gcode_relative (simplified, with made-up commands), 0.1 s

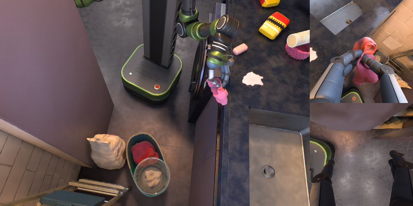R 338 -498 680, 14 -5 -99, 40 -91 11, 126, tips 0 -75 146, 12 74 147, -12 74 147. L 405 555 1098, 38 52 -77, 84 -54 5, 0, tips 0 7 146, 12 -6 147, -12 -6 147. Camera 948 514 1920, -36 -18 -92, -49 87 2

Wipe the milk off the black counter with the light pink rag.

T2 G91 G1 X-7.4 Y8.6 Z6.0 A-0.3 B-0.5 C3.9 S0.0
